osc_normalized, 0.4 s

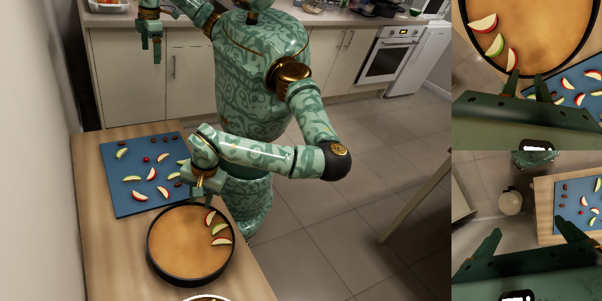R 406 -163 271, 0 0 -100, 0 100 0, 110. L 461 369 82, -1 0 -100, 64 -77 -1, 32. Base. Camera 730 792 704, -46 -60 -65, -85 50 14

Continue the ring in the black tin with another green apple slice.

[0.000, 0.000, 0.000, 0.000, 0.000, 0.000, -1.00, 0.207, -0.558, 0.025, 0.001, -0.002, 0.021, 0.42, 0.000, 0.000, 0.000]
